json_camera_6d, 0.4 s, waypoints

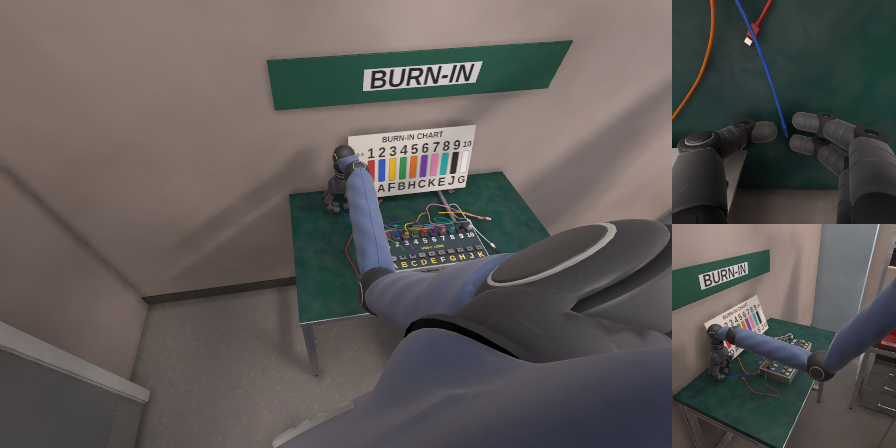R 20 -66 1262, -3 65 76, -99 9 -12, 16, tips 0 -20 159, 15 19 160, -15 18 161. Base. Head -35 50. Camera 952, 0 -64 -77
{"arm": {"position": [0.020, -0.066, 1.262], "rotation": [0.147, 0.758, -0.636, -0.989, 0.095, -0.116], "gripper": 0.016, "thumb": [0.000, -0.020, 0.159], "index": [0.015, 0.019, 0.160], "middle": [-0.015, 0.018, 0.161]}, "base": [0.000, 0.000, 0.000], "head": [-0.610, 0.874]}

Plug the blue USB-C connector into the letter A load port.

{"arm": {"position": [0.019, -0.053, 1.279], "rotation": [0.126, 0.758, -0.640, -0.992, 0.078, -0.103], "gripper": 0.016, "thumb": [0.000, -0.019, 0.159], "index": [0.015, 0.019, 0.160], "middle": [-0.015, 0.018, 0.161]}, "base": [0.000, 0.000, 0.000], "head": [-0.607, 0.873]}
